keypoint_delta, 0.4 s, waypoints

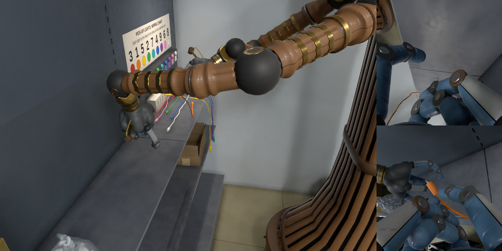R -65 407 1023, -83 48 -27, 48 87 9, 0, tips 0 28 137, 10 0 178, 0 -24 92, -11 0 179. L -183 543 909, 13 92 37, -77 33 -55, 0, tips 0 -29 136, 44 0 175, 0 22 87, -44 0 175. Base. Camera 1641, -2 48 88, 100 5 0

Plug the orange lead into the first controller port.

R526413494494483497492484496t500506487i486501491m500501512r515498491 L501493477492500501490500504t500496491i506500501m500500504r494500501
